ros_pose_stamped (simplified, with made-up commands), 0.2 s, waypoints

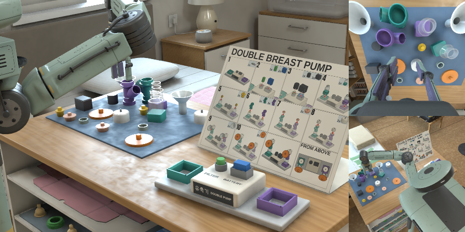R 731 184 142, 0 -1 -100, -2 -100 1, 46. Base. Camera -326 -1173 634, 64 68 -35, 71 -70 -5
pose: {position: {x: 0.7311, y: 0.1838, z: 0.1425}, orientation: {x: 1.000, y: -0.012, z: -0.002, w: 0.003}}
gripper: {position: 0.0461}
base: {forward: 0.0000, left: 0.0000, turn_left: 0.000}

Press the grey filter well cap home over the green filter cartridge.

pose: {position: {x: 0.7464, y: 0.2361, z: 0.1425}, orientation: {x: 0.997, y: -0.082, z: 0.002, w: 0.002}}
